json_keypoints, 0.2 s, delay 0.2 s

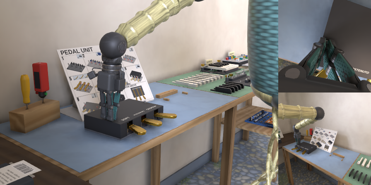R 631 88 80, 6 4 -100, 7 -100 -4, 8. Camera -124 826 432, 62 -74 -26, -76 -65 0
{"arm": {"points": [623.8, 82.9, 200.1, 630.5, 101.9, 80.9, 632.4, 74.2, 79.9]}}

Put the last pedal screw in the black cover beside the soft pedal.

{"arm": {"points": [623.4, 83.4, 199.2, 629.8, 107.9, 80.3, 632.3, 69.1, 78.8]}}
